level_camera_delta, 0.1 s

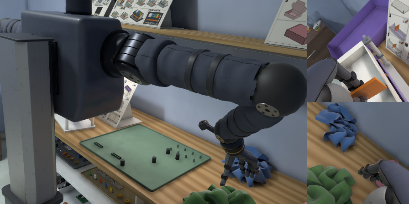R 302 501 805, 0 100 0, 78 0 62, 96, tips 15 -12 123, 21 106 124, 4 106 125, -13 107 122, -28 104 102. L -390 400 1496, 0 100 -1, 54 -1 -84, 0, tips 15 -38 124, 24 -52 126, 7 -53 125, -10 -43 56, -22 -42 51. Base. Camera 653, 2 31 95, 100 -8 0

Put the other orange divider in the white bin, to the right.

R500500500 L498502502488499496499t502486495i498508497m499507497r500500500l500500500 B500500500
